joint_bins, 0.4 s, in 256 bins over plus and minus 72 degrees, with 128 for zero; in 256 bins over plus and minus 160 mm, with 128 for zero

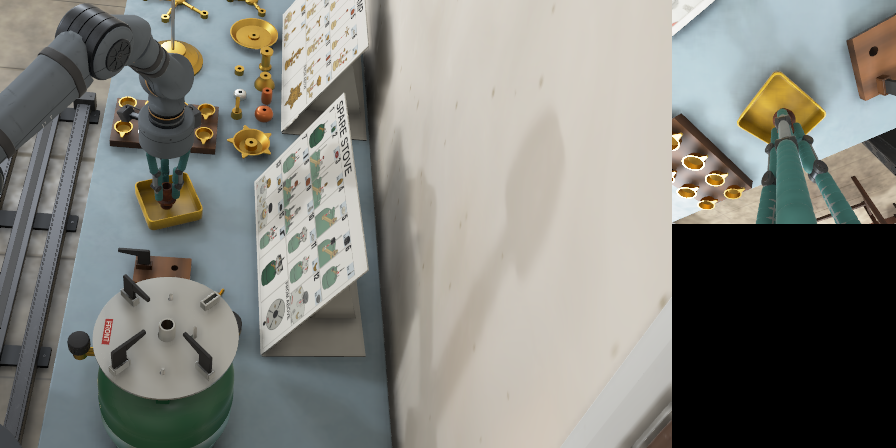R joints -15 -41 70 75 -10 41 30, 462 412 51, 0 1 -100, 26 -97 -1, 22. Torso joints 832. Camera 568 -783 1391, 13 64 -76, 99 -3 15

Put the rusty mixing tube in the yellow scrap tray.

128 128 129 127 128 128 128 72 128
